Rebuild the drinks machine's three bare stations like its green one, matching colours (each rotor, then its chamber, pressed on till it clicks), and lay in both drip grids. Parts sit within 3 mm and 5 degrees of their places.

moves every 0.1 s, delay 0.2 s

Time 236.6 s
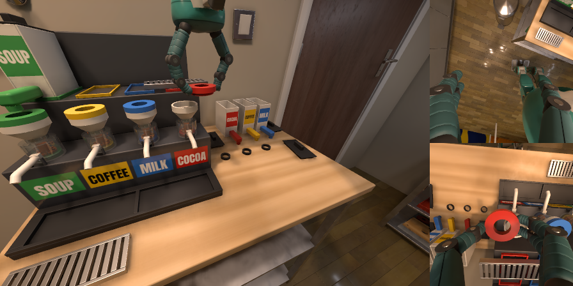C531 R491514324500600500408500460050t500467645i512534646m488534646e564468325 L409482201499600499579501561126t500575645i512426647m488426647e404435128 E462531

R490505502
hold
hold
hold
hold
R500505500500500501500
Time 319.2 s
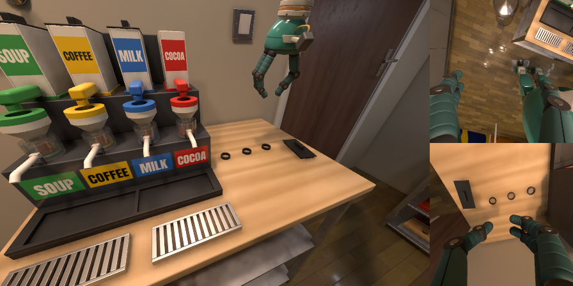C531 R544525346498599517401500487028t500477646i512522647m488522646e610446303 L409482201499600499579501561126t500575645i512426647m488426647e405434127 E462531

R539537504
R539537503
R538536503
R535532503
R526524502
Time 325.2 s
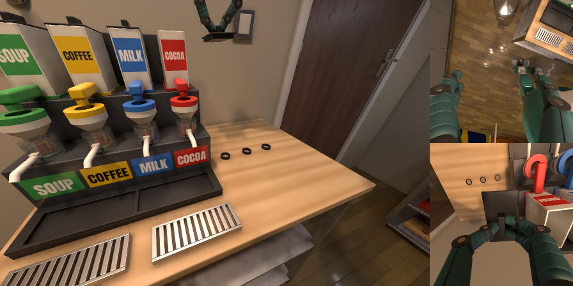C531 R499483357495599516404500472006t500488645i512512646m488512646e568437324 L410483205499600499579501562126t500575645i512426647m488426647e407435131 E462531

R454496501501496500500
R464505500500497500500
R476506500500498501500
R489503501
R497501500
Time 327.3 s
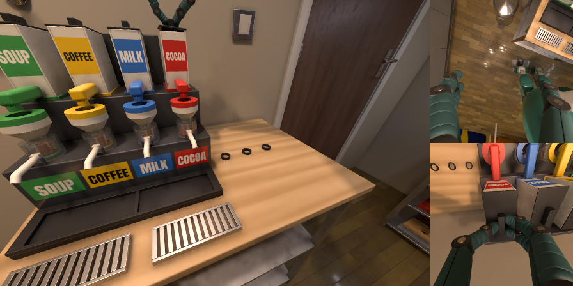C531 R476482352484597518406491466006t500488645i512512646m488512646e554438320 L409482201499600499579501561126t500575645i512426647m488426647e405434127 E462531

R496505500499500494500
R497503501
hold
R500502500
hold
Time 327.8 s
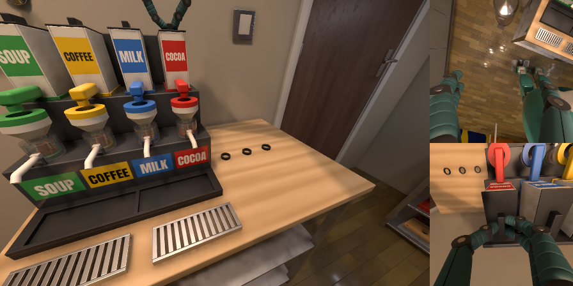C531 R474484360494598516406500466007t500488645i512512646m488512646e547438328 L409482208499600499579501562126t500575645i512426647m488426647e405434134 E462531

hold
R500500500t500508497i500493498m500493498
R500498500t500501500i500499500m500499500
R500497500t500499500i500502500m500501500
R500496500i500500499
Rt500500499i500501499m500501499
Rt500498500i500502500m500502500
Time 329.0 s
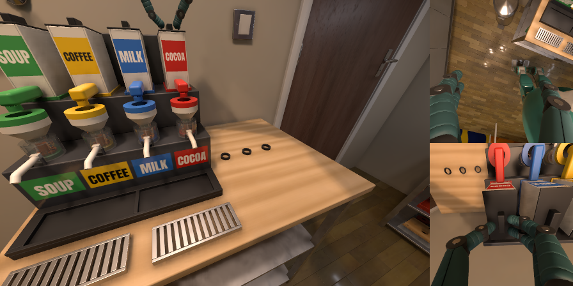C531 R475483352495598517406500466025t500478645i512521646m488520646e548438320 L409482201499600499579501561126t500575645i512426647m488426647e405434127 E462531

R501494497500501500500
R501489491499502500500e501491497
R501488479499506500500
R502492466498511500500t500496500i500505500m500505500
R501496454498515500500t500487500i500513500m500513500
R500501448497517499500t500480500i500521500m500521500
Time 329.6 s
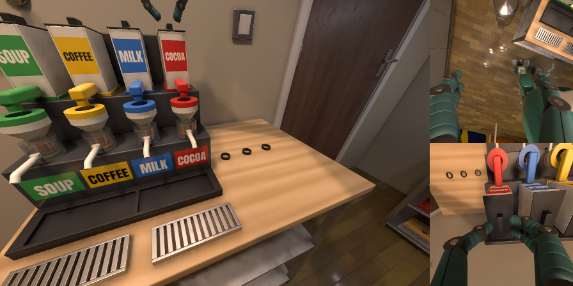C531 R475479346496599516404500472027t500477645i512521646m488521646e549434318 L409482201499600499579501561126t500575645i512426647m488426647e405434127 E462531

R497507446496518499500t500479500i500521500m500521500e496492496
R494512448496519500500i500515500m500515500
R490519451497520500500
R487526454497520501500
R484532458496519501500
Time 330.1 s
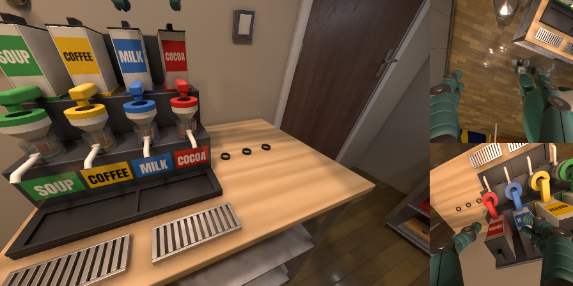C531 R474483319501599512400500505074t500454646i512545647m488545647e546431317 L409482201499600499579501561126t500575645i512426647m488426647e405434127 E462531

R482535461496519501500e474507497
R480537463496519501500
R480538464497519502500
R481539465497519502500
R482539465497519502500
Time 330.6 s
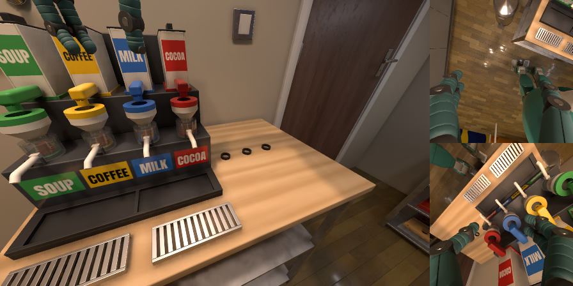C531 R465498299502600506407500536077t500452646i512547647m488547647e535434316 L409482201499600499579501561126t500575645i512426647m488426647e405434127 E462531

R483541466497519502500
R483542467497519503500e472517491
R484543469498519503500
R484544471498520503500
R484546474498520503500
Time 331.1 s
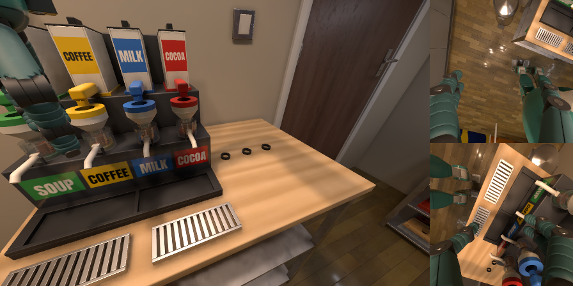C531 R454522278500600501427499569077t500452646i512547647m488547647e516445311 L409482201499600499579501561126t500575645i512426647m488426647e405434127 E462531

R485547477498519503500
R486546479498518503500e479527488
R488544481498517503500
R491534486499513502500
R494522491500509502500
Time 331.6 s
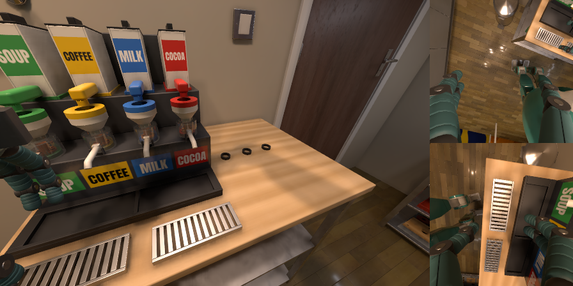C531 R447545266496600498452499588077t500452646i512547646m488547647e506458306 L409482201499600499579501561126t500575645i512426647m488426647e405434127 E462531

R497510496
R499503499
hold
R500500500
hold
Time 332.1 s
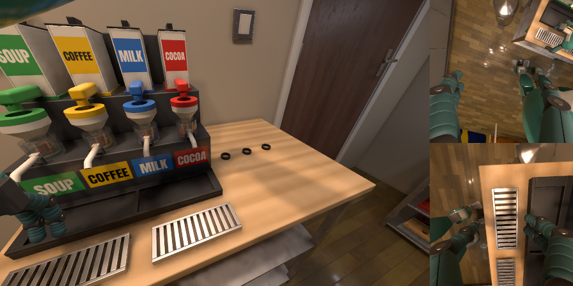C531 R444555262493600499465499594077t500452646i512547647m488547647e502465303 L409482201499600499579501561126t500575645i512426647m488426647e405434127 E462531

hold
R500508499t500492500i500508500m500508500
R500517497500501500500t500491500i500509500m500509500
R500522496
R500522497
R499520499e496511495
R500516500
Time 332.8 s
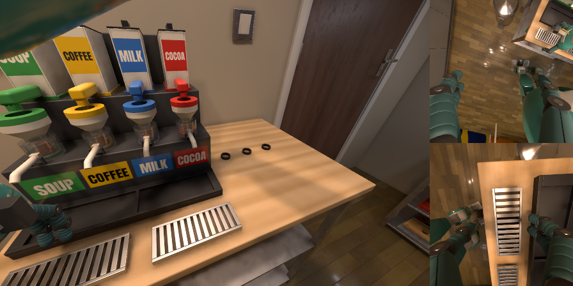C531 R444561261493600499466499594093t500444646i512554647m488554647e500469302 L409482201499600499579501561126t500575645i512426647m488426647e405434127 E462531

R500509500
hold
hold
Rt500507500i500496500m500496500
Rt500514500i500488500m500488500
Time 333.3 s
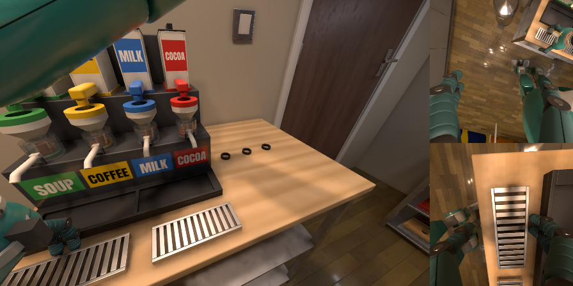C531 R444568261493600499466499594095t500444646i512555647m488555647e499473300 L409482201499600499579501561126t500575645i512426647m488426647e405434127 E462531

Ri500488500m500488500
Rt500507500i500501500m500487500
Rt500503500i500505500m500487500
Rt500502500m500498500
Rt500504500m500502500
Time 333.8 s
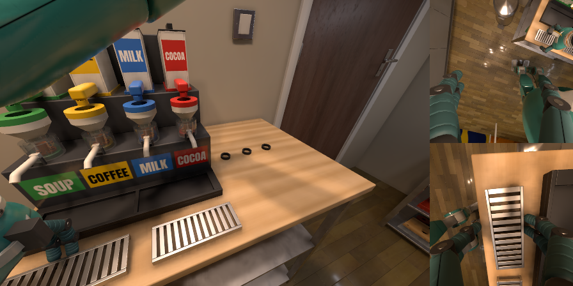C531 R444568261493600499466498594073t500457646i512548647m488545646e499473300 L409482201499600499579501561126t500575645i512426647m488426647e405434127 E462531

Rt500509500
Rt500511500
Rt500502499i500496500m500496500
Rt500507498i500488500m500488500
Rt500515496i500482499m500481498
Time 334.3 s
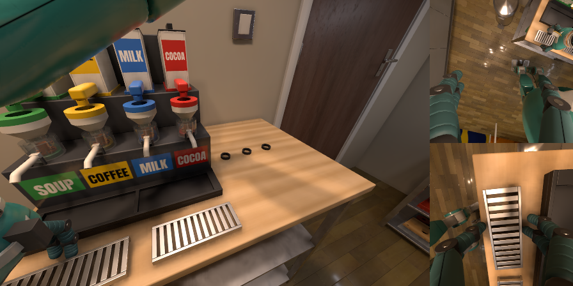C531 R444568261493600499466499594065t500465646i512551647m488544646e499473300 L409482201499600499579501561126t500575645i512426647m488426647e405434127 E462531

Rt500521495i500481499m500479498
Rm500482497
Rt500521494i500486498m500477496
Rm500476496
Rt500522494
R500499500
R500493501
R500484504499499500500
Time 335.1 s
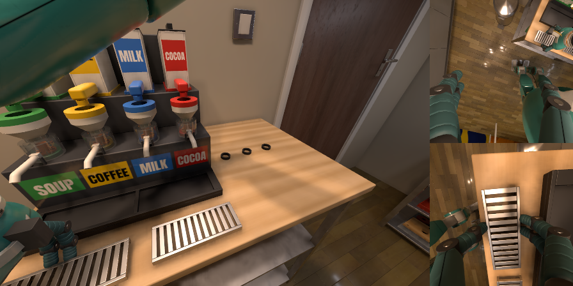C531 R444568261493600499466498594052t500469645i512538646m488538646e499473300 L409482201499600499579501561126t500575645i512426647m488426647e405434127 E462531

R500475514498495499500
R499473526497491499500
R495484535497488498500
R491497537497487498500
R490504529497489498500
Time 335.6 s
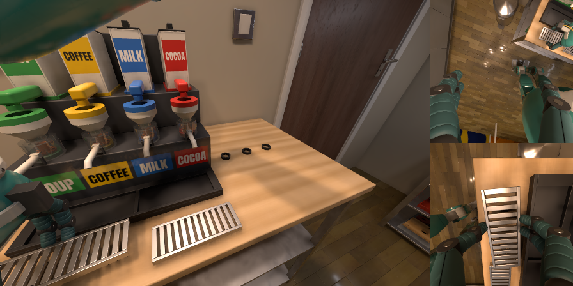C531 R444559267494600496460501591052t500469645i512538646m488538647e504468305 L409482201499600500579501561126t500575645i512426647m488426647e405434127 E462531

R492504520498493499500
R496503509
hold
R500500500501499500500
hold
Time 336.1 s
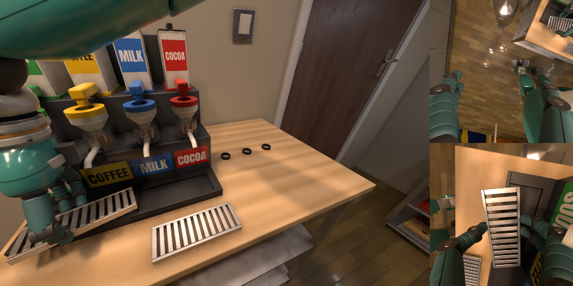C531 R440559280497600491446506584052t500469645i512538646m488538647e506472307 L409482201499600499579501561126t500575645i512426647m488426647e405434127 E462531

hold
R499501500500501499500
R498502500501502498500e494498494
R498503499501502497500e492499493
R498504499501502498500
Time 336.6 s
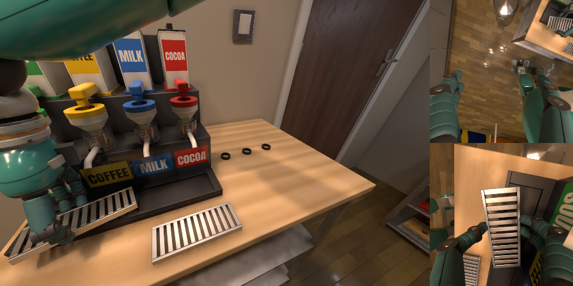C531 R440560280498600491446506584052t500469645i512538646m488538647e505472306 L409482201499600499579501561126t500575645i512426647m488426647e405434127 E462531

R500506500
R500505501501501499500
hold
R500502499500500500500t500517496i500490499m500482497
Rt500506499i500497500m500494500
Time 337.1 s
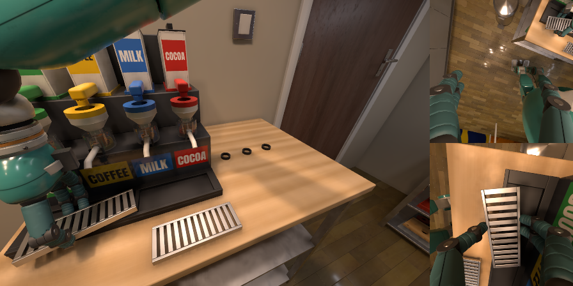C531 R439562280501600493448507585052t500469645i512538646m488538647e503473304 L409482201499600499579501561126t500575645i512426647m488426647e405434127 E462531

Rt500499500i500501500m500501500
Rt500498500i500502500m500502500
Rt500497500i500503500m500503500
Rt500497500i500503500m500503500
Ri500502500
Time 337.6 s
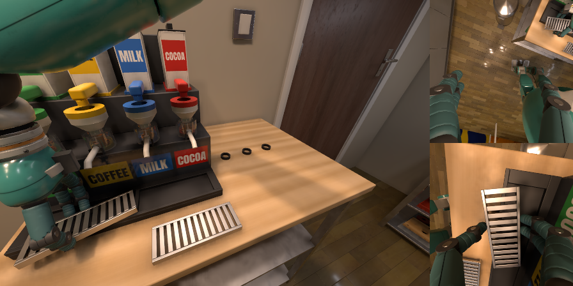C531 R439563280501600493448507585057t500466645i512540646m488541647e503473304 L409482201499600499579501561126t500575645i512426647m488426647e405434127 E462531

Rt500495500i500499500m500500499
Ri500498500m500497500
hold
Rt500498500
hold
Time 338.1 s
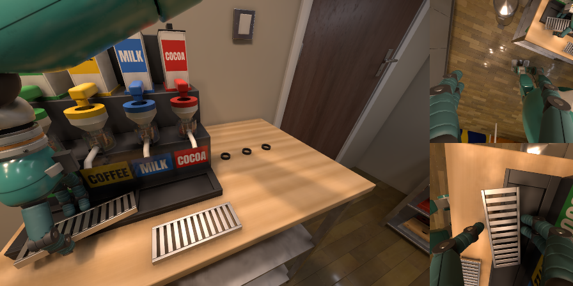C531 R439563280501600493448507585063t500460645i512540646m488541647e503473304 L409482201499600499579501561126t500575645i512426647m488426647e405434127 E462531

hold
R500497500507500504500
R501494499513500508500t500502500i500497500m500499500
R502493497516501510500t500506500i500496500m500496500
R502496496515502509500t500513498i500491499m500491499
R501497497513502508500t500503500i500496500m500495500
R500498500510503506500t500505500i500495500m500495500e493489493
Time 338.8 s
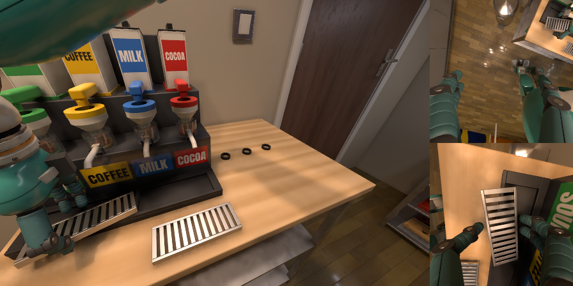C531 R440561279490599512450485585057t500463645i512537646m488538647e502465303 L409482201499600499579501561126t500575645i512426647m488426647e405434127 E462531

R499499503507503504500t500511498i500490499m500491499
R498500505504503502500t500513497m500490498
R497500506502503501500t500516495i500488497m500488497
R497499506500504500500t500508498i500494499m500494499
R497499505500504500500t500505500i500494500m500495500
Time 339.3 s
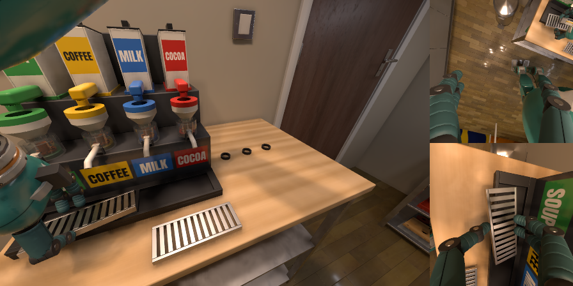C531 R439560281483595526456469584031t500477643i512525645m488526645e499463301 L409482201499600499579501561126t500575645i512426647m488426647e405434127 E462531

R497500506500503500500t500489505i500505503m500504503
R496501508500503500500t500489504i500506502m500505502
R496502509t500489504
R500502501500500500500t500496502i500502500m500502500
Rt500501500
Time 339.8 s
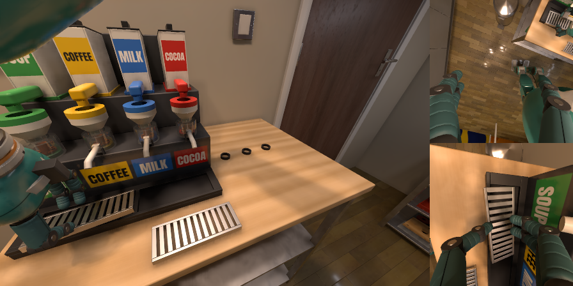C531 R438559283484595526460470587035t500472645i512525646m488525646e500463301 L409482201499600500579501561126t500575645i512426647m488426647e405434128 E462531

Rt500504499
hold
hold
R500500491499501499500
R499500482498501499500
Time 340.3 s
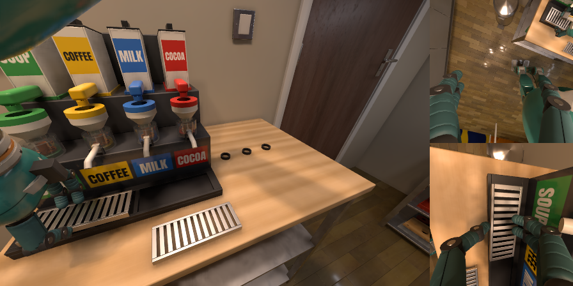C531 R438559282484595525460470587036t500473646i512526646m488526646e500463301 L409482201499600499579501561126t500575645i512426647m488426647e405434127 E462531

R495499474497501499500
R490498472497502499500
R480496475497502498500
R471495481497502498500e482506477
R465498494497502498500e484510477
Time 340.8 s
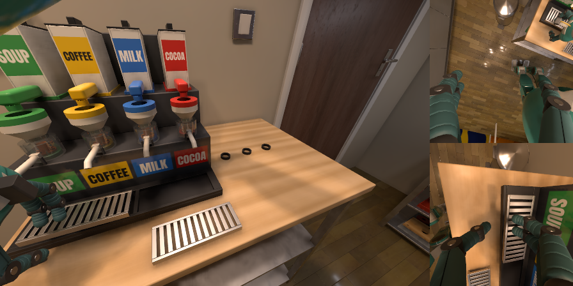C531 R436558272486597522461474588035t500473646i512526646m488526646e496464297 L409482201499600499579501561126t500575645i512426647m488426647e405434127 E462531

R463502505496502499500e487516479
R470506511496502499500
R480507510497501499500
R490508507
R497509503
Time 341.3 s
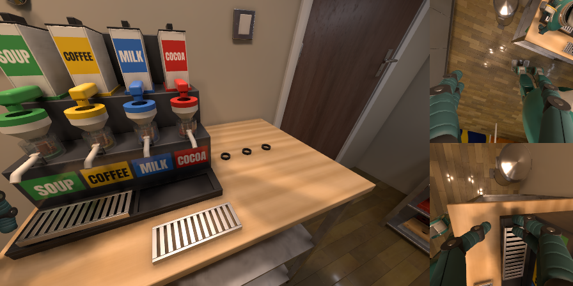C531 R418559270491598515464482592035t500473646i512526646m488526646e487473284 L409482201499600499579501561126t500575645i512426647m488426647e405434127 E462531

R500510500500500501500
R500509500
hold
hold
R500500500
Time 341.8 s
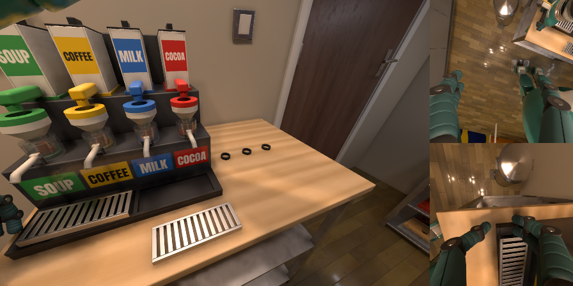C531 R416563271491598515464483592035t500473646i512526646m488526646e487476283 L409482201499600499579501561126t500575645i512426647m488426647e405434127 E462531

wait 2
R501500500
R503500501
R504500502
R504500502
R503500501
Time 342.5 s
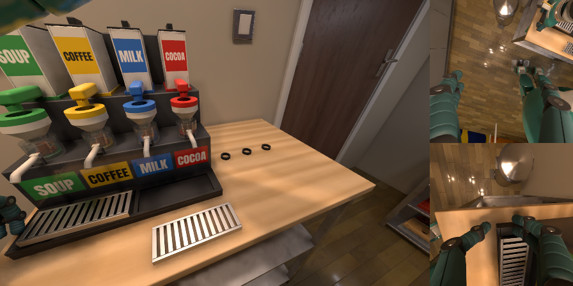C531 R417563272490598515464483592035t500473646i512526646m488526646e488476284 L409482201499600499579501561126t500575645i512426647m488426647e405434127 E462531

R502500501
R502500501
R502500501
R502501501
hold
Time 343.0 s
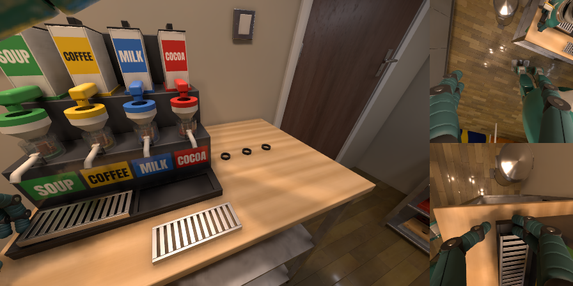C531 R419563272490598515464483592035t500473646i512526646m488526646e489476285 L409482201499600499579501561126t500575645i512426647m488426647e405434127 E462531

R501500500
R501500500
hold
hold
hold
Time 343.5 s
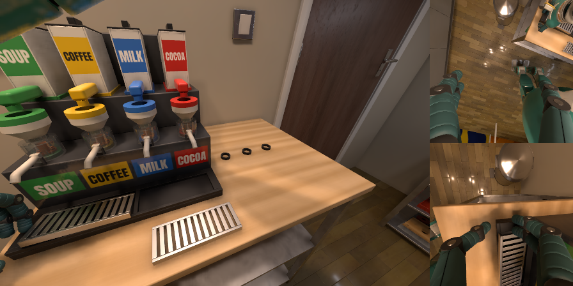C531 R419564272490598515464483592035t500473646i512526646m488526646e489475286 L409482201499600499579501561126t500575645i512426647m488426647e405434127 E462531

R498493499
R498487498
R504488495501500500500
R512492492502500501500
R521494490503500502500e505482510
R529496491504500502500
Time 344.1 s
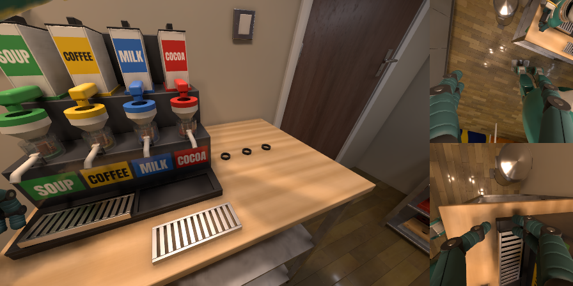C531 R420560271490598516464482592035t500473646i512526646m488526646e489472287 L409482201499600499579501561126t500575645i512426647m488426647e405434127 E462531

R533500499506499502500
R533504510506499502500
R527505520505500502500
R520505525503500501500e513493516
R513504523
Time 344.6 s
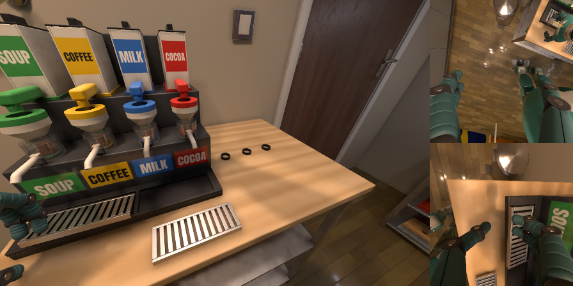C531 R435559271486596525464472589035t500473646i512526646m488526646e495464296 L409482201500600499579501561126t500575645i512426647m488426647e405435127 E462531

R507502517
R503502509
R501501503501500500500
hold
hold
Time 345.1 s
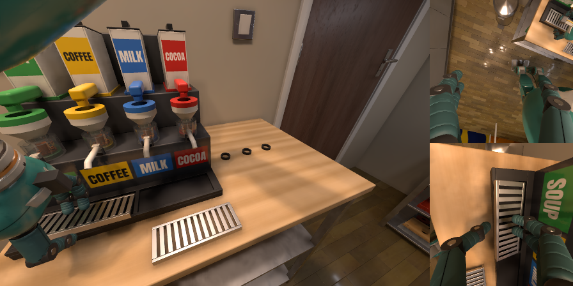C531 R441561280485595526464470588035t500473646i512526646m488526646e499463300 L409482201499600499579501561126t500575645i512426647m488426647e405434127 E462531

hold
R499500502
R498500504
R498500505
R498499505
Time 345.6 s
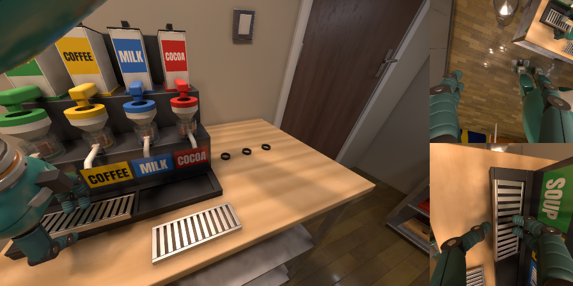C531 R440561281485595527464469588035t500473646i512526646m488526646e499463300 L409482201499600499579501561126t500575645i512426647m488426647e405434127 E462531

R498499505
R498499505
R499499505
R499499504
R499500504
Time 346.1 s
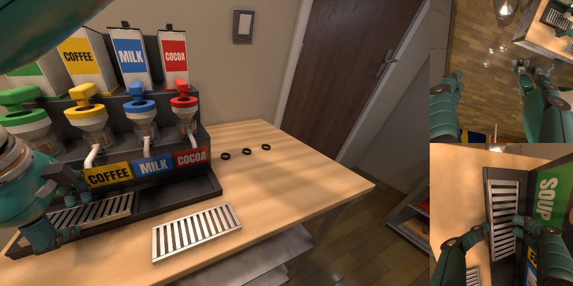C531 R439560283485595527464469588036t500473646i512526646m488526646e500463301 L409482201499600499579501561126t500575645i512426647m488426647e405434127 E462531

R499500503t500500499
R499500502
hold
hold
hold
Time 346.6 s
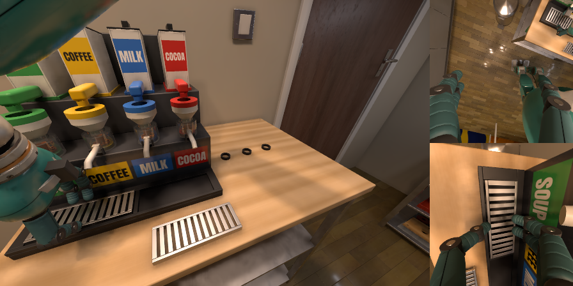C531 R439560285485595527464469588036t500473645i512526646m488526646e500463301 L409482201499600499579501561126t500575645i512426647m488426647e405434127 E462531

R502498495498500499500
R504495489496500498500
R505489485493500497500
R506485484491499496500
R505485487490499496500
R503488491491500496500
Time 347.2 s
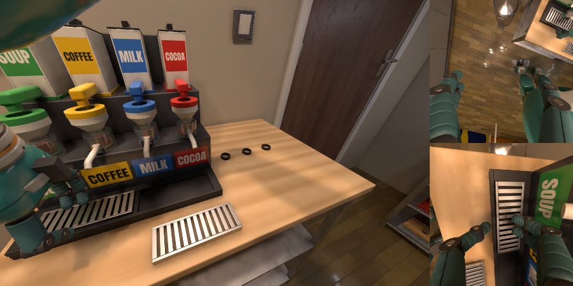C531 R441556279489598518463479590036t500473645i512526646m488526646e502461303 L409482201499600499579501561126t500575645i512426647m488426647e405434127 E462531

R502493495
R500498498498500499500
R500500500
hold
hold
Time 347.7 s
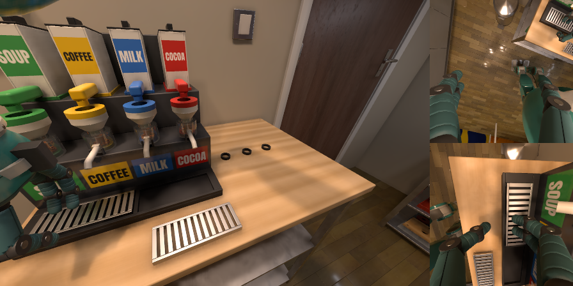C531 R442553276492599510462488592036t500473645i512526646m488526646e503461304 L409482201499600499579501561126t500575645i512426647m488426647e405434127 E462531

R507500494e500495500
R516501488t500495500i500505500m500505500e502493502
R528501486499501500500t500487500i500514500m500514500e509493507
R537501487497501500500t500485500i500515500m500515500e516494513
R545501497495502499500e527494520
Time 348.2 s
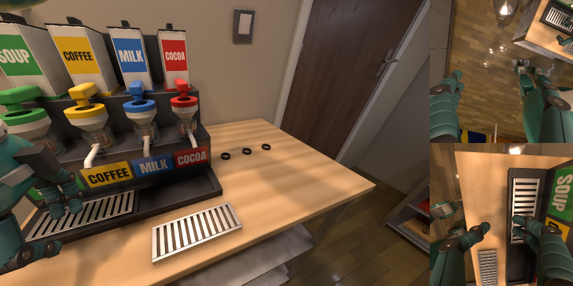C531 R448553272492599509463489592045t500468645i512530646m488530647e505458305 L409482201500600499579501561126t500575645i512426647m488426647e405434127 E462531

R551503508494502499500e538496526
R552502516495502500500e545495527
R553503518496501499500e547496524
R550504517497501499500e545497520
R546504514498501499500e542498515
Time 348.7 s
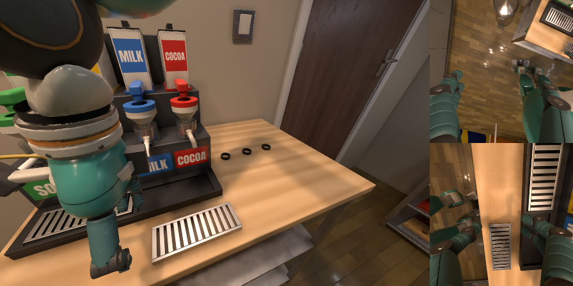C531 R475554275493600501465496594067t500457645i512541646m488541646e525456318 L409482201500600499579501561126t500575645i512426647m488426647e405434127 E462531

R535505510498501499500e532500510
R522502506
R512502502
hold
hold
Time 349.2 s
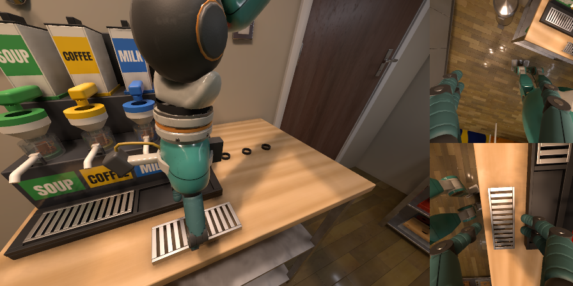C531 R491555280493600498467499594067t500457645i512541646m488541646e540455323 L409482201500600499579501561126t500575645i512426647m488426647e405434127 E462531

hold
hold
R499509501
R500517502
R500522502
R500522502
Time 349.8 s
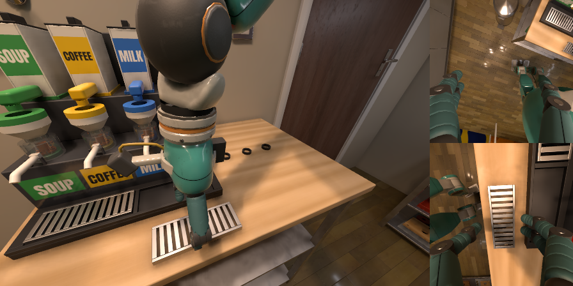C531 R491558280494600498466499594067t500457645i512541646m488541646e540458323 L409482201499600499579501561126t500575645i512426647m488426647e405434127 E462531

R500520500
R500515500
R500509500
R500503500
hold
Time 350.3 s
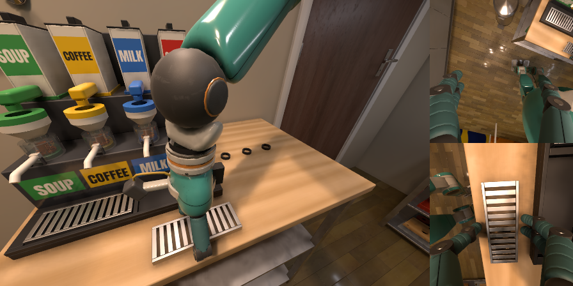C531 R491568281494600498466499594067t500457645i512541646m488541646e538465323 L409482201499600499579501561126t500575645i512426647m488426647e405434127 E462531

Rt500505500i500496500m500496500
Rt500512500i500488500m500488500
Rt500505500i500497500m500497500
Rt500505500i500496500m500495500
Rt500512498i500491499m500490499
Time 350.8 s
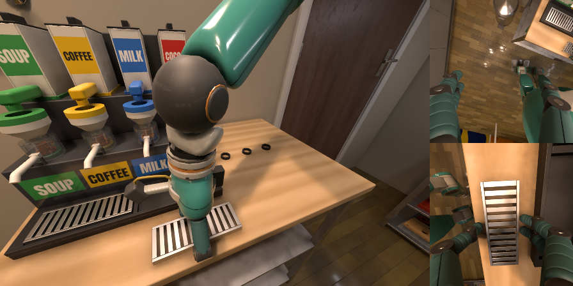C531 R491568281493600499467499594056t500464645i512536647m488537646e538465323 L409482201499600499579501561126t500575645i512426647m488426647e405434127 E462531

Rt500520495i500484497m500484497
Rt500520495i500484497m500483497
Rt500522494i500481496m500481496
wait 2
R499492501499499500500m500481497e500490500
R497483504499497500500
R492475511498493500500
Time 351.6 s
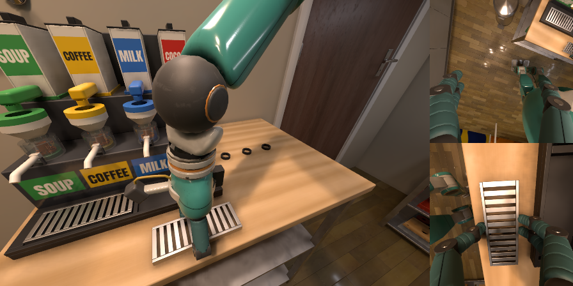C531 R491568281494600499466499594052t500466645i512535647m488535646e538464323 L409482201499600499579501561126t500575645i512426647m488426647e405434127 E462531

R489475518497489499500
R484484526497486498500
R481496529497486498500
R484503525498488498500
R489505518499492499500
